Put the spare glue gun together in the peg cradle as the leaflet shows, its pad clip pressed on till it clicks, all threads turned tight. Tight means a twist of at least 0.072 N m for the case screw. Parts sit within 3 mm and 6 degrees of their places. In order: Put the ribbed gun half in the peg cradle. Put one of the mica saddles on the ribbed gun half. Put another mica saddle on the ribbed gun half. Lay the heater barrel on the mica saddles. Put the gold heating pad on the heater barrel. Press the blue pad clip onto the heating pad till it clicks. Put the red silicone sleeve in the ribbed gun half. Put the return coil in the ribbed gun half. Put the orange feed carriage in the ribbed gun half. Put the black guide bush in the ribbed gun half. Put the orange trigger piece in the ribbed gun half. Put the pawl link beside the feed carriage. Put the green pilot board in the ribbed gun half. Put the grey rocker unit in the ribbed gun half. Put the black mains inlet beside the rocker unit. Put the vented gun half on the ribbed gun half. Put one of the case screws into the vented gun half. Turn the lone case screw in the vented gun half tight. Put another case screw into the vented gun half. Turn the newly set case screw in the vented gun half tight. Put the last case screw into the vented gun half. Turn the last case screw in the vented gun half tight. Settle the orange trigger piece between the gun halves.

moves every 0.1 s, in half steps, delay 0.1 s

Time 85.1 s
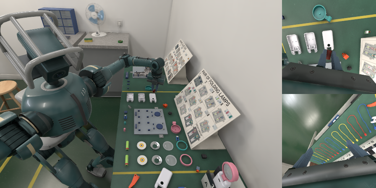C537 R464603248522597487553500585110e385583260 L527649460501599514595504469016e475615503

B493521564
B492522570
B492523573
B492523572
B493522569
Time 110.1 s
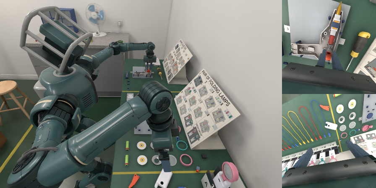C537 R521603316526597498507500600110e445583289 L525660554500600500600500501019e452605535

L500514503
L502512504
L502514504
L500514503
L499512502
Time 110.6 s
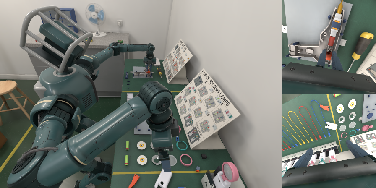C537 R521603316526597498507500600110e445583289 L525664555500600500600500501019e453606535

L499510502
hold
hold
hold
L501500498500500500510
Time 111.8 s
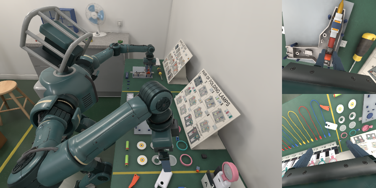C537 R521603316526597498507500600110e445583289 L525666555500600500600500501024e453607535

L502462481
L508456462e500476497
L517468429500498500500e505476494
L524486398500494500500
L525496381500494500500
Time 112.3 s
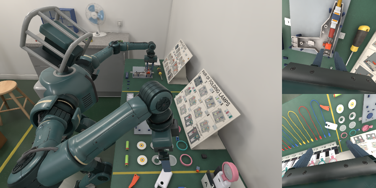C537 R521603316526597498507500600110e445583289 L527657546500600500600500503034e453603534

L528498375499494502500
L528500375499494502500e533488473
L529500374500494500500e541486466
L529500374500494500500e547488458
L527500372497494500500e548492454
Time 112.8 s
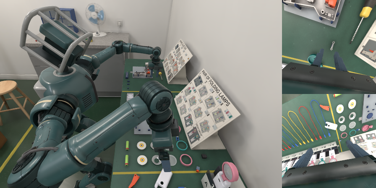C537 R521603316526597498507500600110e445583289 L534656513500600501600500509034e461600528

L528500375497494500500e552494447
L526500377500496500500e552494439
L526500377500496500500e550492433
L528500375498494499500e551494425
L528500375498494499500e550498417
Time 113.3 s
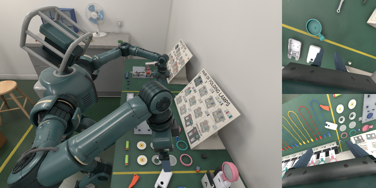C537 R521603316525597498507500600110e445583289 L542656479499600500599501514034e475598513

L528500375500494500500e545500408
L529500374500494500500
L528500375498494499500
L527500379498494499500
L525500388
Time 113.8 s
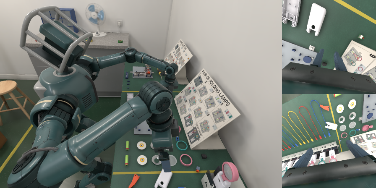C537 R521603316525597498507500600110e445583289 L549656445499600500598501520034e487599486

L519508414501498498500
L513514443501498498500
L506512477
L504508493
hold
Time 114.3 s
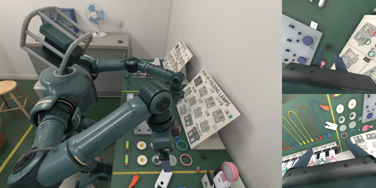C537 R521603316526597498507500600110e445583289 L554658425499600500598501522034e490604464

hold
hold
hold
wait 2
L497502500500506500500
L496508499500514500500e498496509
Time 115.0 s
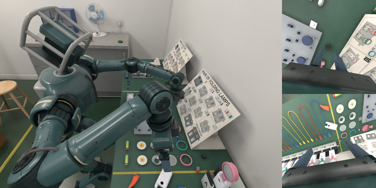C537 R521603316526597498507500600110e445583289 L554659425500600500598500522034e490604464

L496522499499512502500e499500504
L498534499500506500500e501516506
L498544499e505526504
L500546500e503520500
L500536500
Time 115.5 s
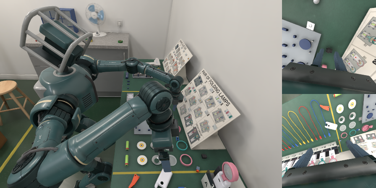C537 R521603316526597498507500600110e445583289 L553666425500600500599500515034e490606465

L501520498
L500508500
hold
hold
L500500500500500500482
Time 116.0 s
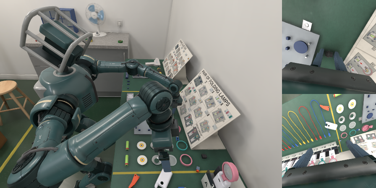C537 R521603316526597498507500600110e445583289 L553671424500600500599500515034e490609465

hold
hold
hold
hold
hold
L500488500
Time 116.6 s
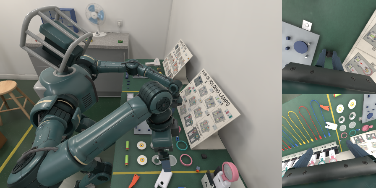C537 R521603316526597498507500600110e445583289 L553671424500600500599500515021e490609465

L500474500
L500452503
L498440509499498502500
L492444532499488502500
L486462561500478500500
